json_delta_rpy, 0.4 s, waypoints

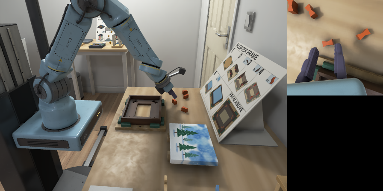R 568 103 857, 52 26 -81, 45 -89 1, 34. Camera 525 -696 1249, -11 89 -44, 99 11 -3

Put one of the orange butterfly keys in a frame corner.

{"arm": {"position": {"x": 5.4, "y": 7.1, "z": -6.0}, "rotation": {"roll": 0.4, "pitch": -0.1, "yaw": 1.0}}}
